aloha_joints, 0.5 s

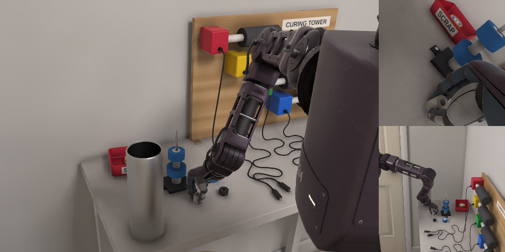R joints 21 84 -89 112 -2 -57 138, 255 -438 21, 0 0 -100, 61 -79 0, 13, tips 13 27 104, 20 52 105, 5 53 105, -8 34 51, -18 33 46. Torso joints 852. Base. Camera 255 379 642, 3 -89 -45, -100 -4 2
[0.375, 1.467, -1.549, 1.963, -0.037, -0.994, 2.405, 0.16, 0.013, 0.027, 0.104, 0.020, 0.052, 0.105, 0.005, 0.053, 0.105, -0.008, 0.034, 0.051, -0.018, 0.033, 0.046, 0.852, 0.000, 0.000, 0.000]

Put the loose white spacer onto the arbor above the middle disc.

[0.417, 1.640, -1.490, 2.141, 0.073, -1.000, 2.304, 0.00, 0.013, 0.039, 0.101, 0.019, 0.047, 0.103, 0.005, 0.047, 0.102, -0.008, 0.035, 0.048, -0.018, 0.034, 0.043, 0.852, 0.000, 0.000, 0.000]
